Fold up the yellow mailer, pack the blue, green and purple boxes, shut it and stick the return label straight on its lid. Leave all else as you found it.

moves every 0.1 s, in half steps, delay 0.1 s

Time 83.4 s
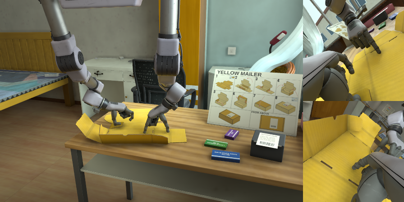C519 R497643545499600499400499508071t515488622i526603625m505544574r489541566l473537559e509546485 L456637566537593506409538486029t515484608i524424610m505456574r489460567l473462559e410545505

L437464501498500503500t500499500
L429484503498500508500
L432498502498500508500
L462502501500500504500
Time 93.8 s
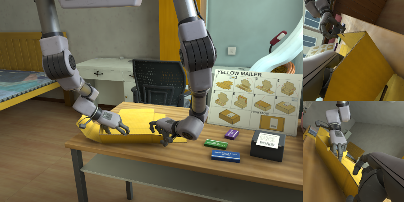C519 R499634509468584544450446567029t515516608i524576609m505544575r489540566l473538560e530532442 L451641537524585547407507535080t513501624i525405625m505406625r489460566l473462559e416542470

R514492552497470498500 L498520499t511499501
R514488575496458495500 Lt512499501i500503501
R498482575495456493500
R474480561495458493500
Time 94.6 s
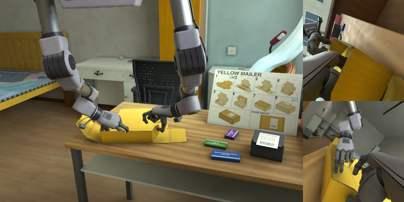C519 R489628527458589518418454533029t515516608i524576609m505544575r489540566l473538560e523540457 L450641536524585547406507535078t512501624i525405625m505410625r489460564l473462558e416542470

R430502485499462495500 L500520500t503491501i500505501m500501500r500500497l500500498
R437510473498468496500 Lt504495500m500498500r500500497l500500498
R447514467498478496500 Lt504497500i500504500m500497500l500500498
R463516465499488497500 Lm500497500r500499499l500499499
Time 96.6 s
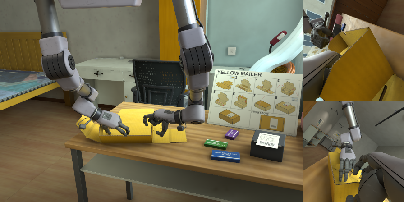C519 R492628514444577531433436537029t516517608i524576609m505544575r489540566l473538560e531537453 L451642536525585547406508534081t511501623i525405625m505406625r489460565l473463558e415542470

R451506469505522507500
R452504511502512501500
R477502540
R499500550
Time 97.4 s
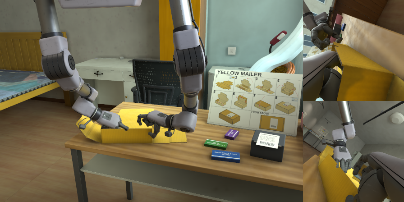C519 R485629520446575538439433543029t517516608i524576609m505544575r489540566l473538560e525539454 L450642536524585547406508534080t511501624i525405625m505406625r489460565l473463558e416542471

R501500491
R500500484
R500500479
R522494485495492493500
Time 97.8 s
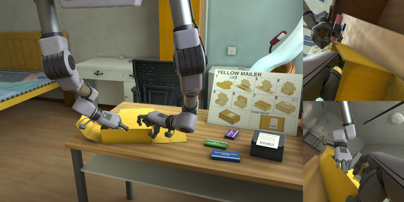C519 R484629518446575539439433543029t515516609i524576609m505544575r489540566l473538560e525539453 L450642536524585547406508534080t511501624i525405625m505406625r489460565l473463558e416542470

R561482494487478479500
R591480511482466467500t501500499
R590492531483462462500
R588506551485462461500
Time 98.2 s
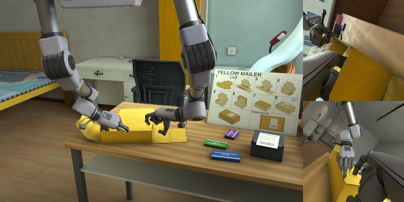C519 R500626519456588520419452534029t515516608i524576609m505544575r489540566l473538560e534536451 L451642536525585547406508534081t511501623i525405625m505406625r489460565l473463558e415542471

R590518561487464462500
R597530560489468466500
R601540556492472470500
R596542546493478475500
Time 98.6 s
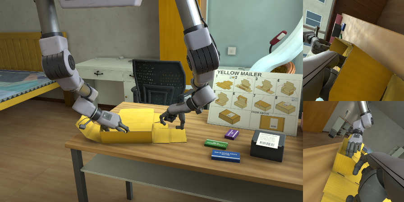C519 R520632530475597505405475516029t516516608i524576609m505544575r489540566l473538560e539540468 L450642536524585547406508534080t511501624i525405625m505406625r489460565l473463558e416542470

R577536538498484480500
R553524524498490487500
R525512510
R508504502499498497500
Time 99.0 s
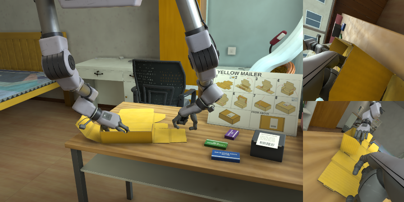C519 R532638536484599502402484509029t516516608i524576609m505544575r489540566l473538560e541541480 L450642537524585547406508534080t511501624i525405625m505406625r489460565l473463558e416542470

hold
hold
R498522496 L498520499
R496542495 L498522499
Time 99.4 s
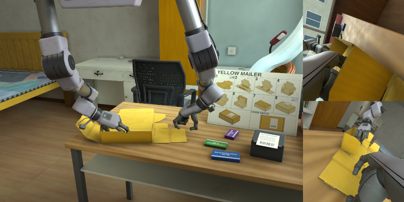C519 R532639535484599501402484509029t516516608i524576609m505544575r489540566l473538560e541542481 L450642536525585547406508534080t511501623i525405625m505406625r489460565l473463558e415542471

R494542499500502500500
R493526500
R489514498
R486504501
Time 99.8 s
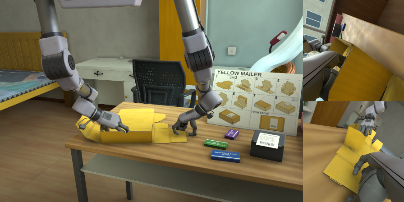C519 R530645535485599501402485509029t516516608i524576609m505544575r489540566l473538560e538543487 L450642536524585547406508534080t510501623i525405625m505406625r489460565l473463558e415542470

R479504500t499500501
R479504500
R480502498
R482500499
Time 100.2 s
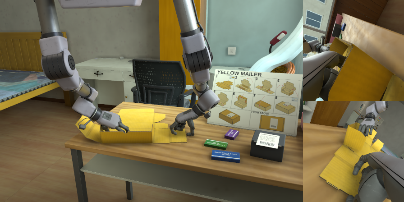C519 R527645535485599501402485509029t515516608i524576609m505544575r489540566l473538560e536543485 L450642536525585547406508534080t510501623i525405625m505406625r489460565l473463558e415542470

hold
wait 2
R492500498t500502500
R489498498
R489496498500500500500
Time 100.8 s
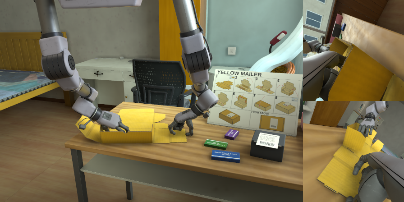C519 R526645535485599501402485509031t515514609i524576609m505544575r489540566l473538560e536543484 L451642536525585547406508534080t510501623i525405625m505406625r489460565l473463558e415542470

R491492499t501504499
R491488499500500500500
R488482500499500497500t501505498
R487478499t501506498
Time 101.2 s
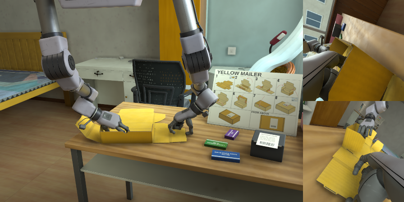C519 R526643535486599501401486509032t515514610i524576609m505544575r489540566l473538560e535543481 L451642536525585547406508534081t510501623i525405625m505406625r489460565l473463558e415542470

R484476500499500497500
R479472500500500496500t501507497
R472470500499500495500
R468470500499500495500t501507497
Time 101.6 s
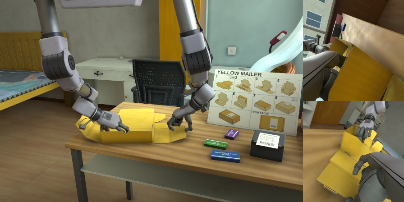C519 R525638535491600501401491509030t515515609i524576609m505544575r489540566l473538560e534543475 L451642536525585547406508534081t510501623i525405625m505406625r489460565l473463558e415542470

R461474500500502496500
R456478500500502496500t500506498
R453482498499500495500
R450488499498500496500
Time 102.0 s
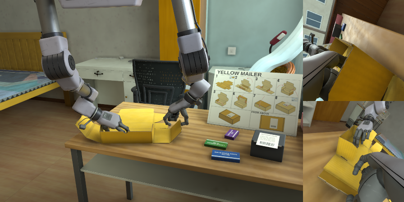C519 R520631536497600501400497509027t516518607i524576609m505544575r489540566l473538560e528543469 L451642536525585547406508534081t510502623i525406625m505406625r489460565l473463558e415542471

R452492500498500496500t500503500
R468500500
R482504499500500500500t500500501
hold
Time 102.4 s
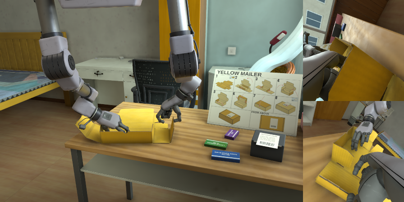C519 R513629536500600500400500509025t516520606i524576609m505544575r489540566l473538560e522544468 L450642536525585547406508534080t510501623i525405625m505406625r489460565l473463558e415542470

Rt499499502
hold
R509506496500502504500t499498502
R545506494499500509500
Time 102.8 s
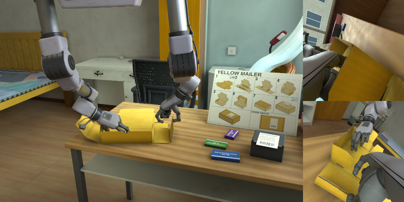C519 R513629536500600500400500509027t516518607i524576609m505544575r489540566l473538560e522544468 L450642536525585547406508534080t510501623i525405625m505406625r489460565l473463558e415542470

R578512492500500512500t499499502
R581534496501500510500t500499501
R558558496
R517566498501500498500
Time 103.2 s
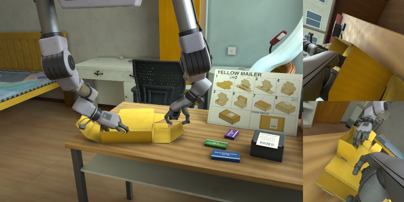C519 R526634535494600500401494509028t515517609i524576609m505544575r489540566l473538560e535543474 L450642536525585547406508534080t510501623i525405625m505406625r489460565l473463558e415542470

R487556499501500494500
R460530502500500493500
R451496501
R450458503500500507500
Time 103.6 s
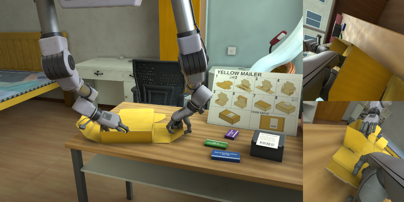C519 R522643536497600500400497509029t515516609i524576609m505544575r489540566l473538560e528545477 L450642537524585547406508534080t510500623i525404625m505406625r489460565l473463558e415542470

R453432501503500518500
R452420502502500524500t500500499
R446422501501500526500t500501499
R441432503502500529500
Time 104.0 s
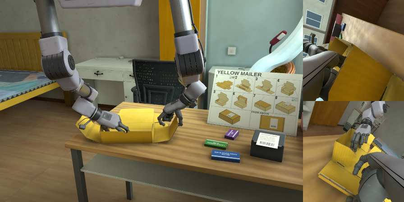C519 R511629536485599501402485509030t515515609i524576609m505544575r489540566l473538560e528543469 L450642537525585547406508534080t510500623i525404625m505406625r489460565l473463558e415542470

R434438503503500534500
R429450503503500539500
R429462503501500538500
R432476502501500531500
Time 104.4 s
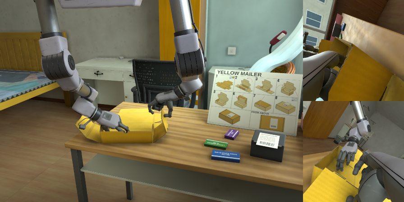C519 R496617537462592504408462508029t515516608i524576609m505544575r489540566l473538560e526543467 L450642537525585547406508534080t510501623i525404625m505406625r489460565l473463558e415542470

R445486503501500522500t501501500
R467494502
R505502499500500500500
R562510497499500486500
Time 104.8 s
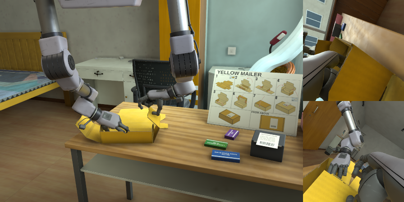C519 R486614538451587504414450508029t516516608i524576609m505544575r489540566l473538560e523544468 L450642537524585547406508534080t510500623i525404625m505406625r489460565l473463558e415542470

R608524493498500476500
R624542493497500468500
R612550493498500467500
R595540495498500471500
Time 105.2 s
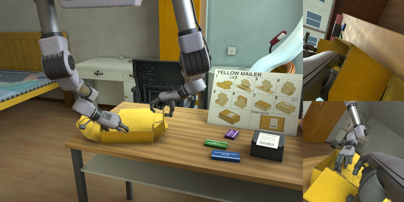C519 R508620536467594503406467509028t516517608i524576609m505544575r489540566l473538560e535542469 L450642537525585547406508534080t510501623i525404625m505406625r489460565l473463558e415542470

R573524510499504478500t499499500
R538518554498512487500
R507516596499518495500
R489516616501520498500
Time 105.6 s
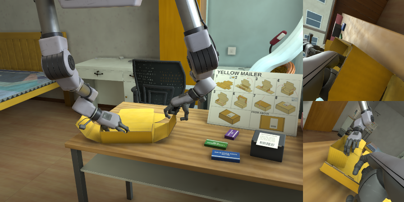C519 R521626543479598503403479515029t515516608i524576609m505544575r489540566l473538560e537543478 L450642536525585547406508534080t510501623i525405625m505406625r489460565l473463558e415542471

R482526603499518497500
R460550569499514495500
R446562541500508493500
R461542512
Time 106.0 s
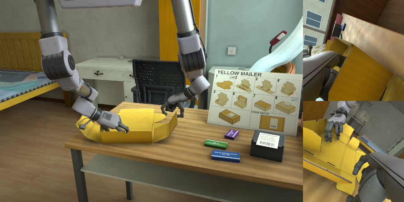C519 R515634562481598504405481526029t515516608i524576609m505544575r489540566l473538560e528545496 L450642537525585547406508534080t510500623i525404625m505406625r489460565l473463558e415542471

hold
R504502498
hold
hold
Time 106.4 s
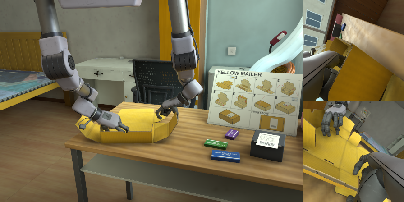C519 R512638563483598505405482526029t515516608i524576609m505544575r489540566l473538560e526545497 L450642537525585547406508534080t510500623i525404625m505406625r489460565l473463558e415542470

R497522501
R494544503
R491542504
R493528500
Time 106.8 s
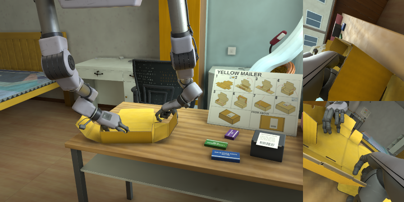C519 R511643564483598505405482526029t515516608i524576609m505544575r489540566l473538560e526544505 L450642537525585547406508534080t510500623i525404625m505406625r489460565l473463558e415542470

R490514497
R487504499
R480504498
R479504497
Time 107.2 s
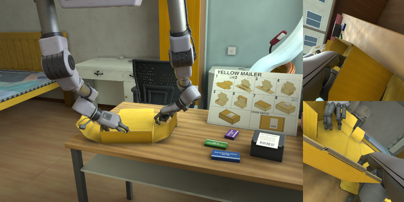C519 R509645564484599505405483526029t515516608i524576609m505544575r489540566l473538560e524543506 L450642537525585547406508534080t510501623i525405625m505406625r489460565l473463558e415542471

R481502496
R486502496t501500501
R488502497
hold
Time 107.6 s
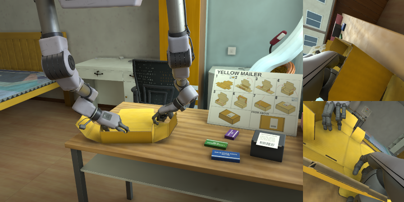C519 R507645564484599505405484526030t515515608i524576609m505544575r489540566l473538560e523544505 L451642536525585547406508534081t510501623i525405625m505406625r489460565l473463558e415542471

Rt502502500
Rt502503500
L498522499
R490500497
R490498497t502504500
R490496497
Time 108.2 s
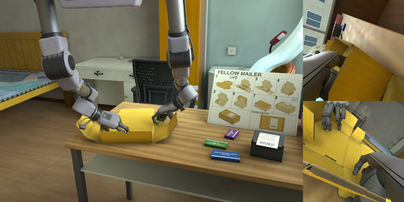C519 R506645564484599505405483526031t515514609i524576609m505544575r489540566l473538560e523544505 L451642536525585547406508534081t510501623i525405625m505406625r489460565l473463558e415542470

R490492497t502505499
R489486496
R486478496t502506498
R483472497
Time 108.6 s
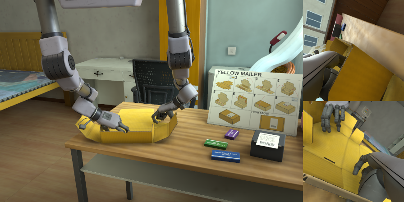C519 R506642564484599505405483526031t515514610i524576609m505544575r489540566l473538560e522545501 L451642536525585547406508534081t510501623i525405625m505406625r489460565l473463558e415542470

R476468498t503507498
R469464498t503507498
R462464499t503508498
R453470498t503508498
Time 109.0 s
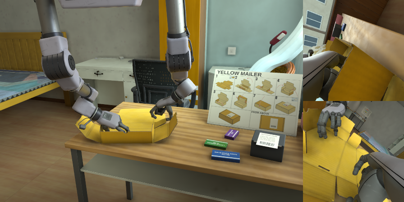C519 R503634564485599505405484525030t515515608i524576609m505544575r489540566l473538560e520546494 L451642536525585547407508534081t510502623i525406625m505406625r489460565l473463558e415542471

R445478498
R439490497
R435502497500502507500
R431514495503500518500t500503501
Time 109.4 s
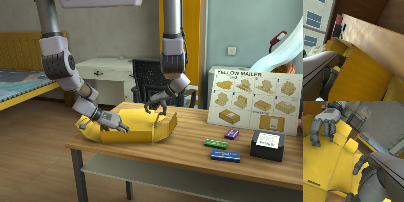C519 R494628565484599505405483526023t518522605i524576609m505544575r489540566l473538560e513546491 L451642536525585547407508534081t510502623i525406625m505406625r489460565l473463558e415542471

R431524495508500530500t499499502
R445526496509500533500t498494503
R452516502508502530500t498495502
R460522502506502522500t498495501
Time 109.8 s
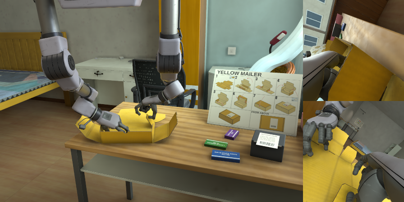C519 R480633565465593510410464525025t517520608i524576609m505544575r489540566l473538560e512546496 L450642537525585547406508534080t510500623i525404625m505406625r489460565l473463558e415542470

R468530500503500511500
R475532499500500500500t499497500
R479532500498500492500
R487528499497500489500
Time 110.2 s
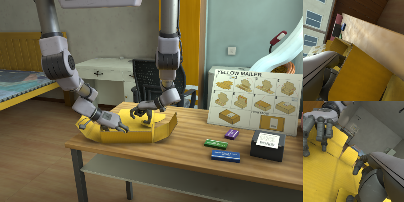C519 R474639565463592510411461525029t515516608i524576609m505544575r489540566l473538560e510544504 L450642537525585547406508534080t510501623i525404625m505406625r489460565l473463558e415542471

R493520500497500489500
R498510499
hold
hold
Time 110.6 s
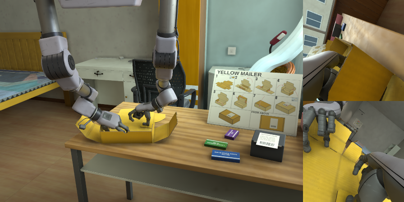C519 R474641566468594509409467525029t516516608i524576609m505544575r489540566l473538560e508544505 L450642537525585547406508534081t510501623i525405625m505406625r489460565l473463558e415542471

R499502497501500503500
R514478496503500511500
R531454495505500515500t499500501
R551448495502498508500
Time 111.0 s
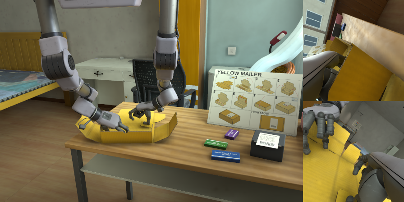C519 R476637566463592511411462525029t515516608i524576609m505544575r489540566l473538560e511545501 L450642537525585547406508534080t510500623i525404625m505406625r489460565l473463558e415542470

R561456494498498499500
R571476497497500494500
R572496495498500492500
R550502497
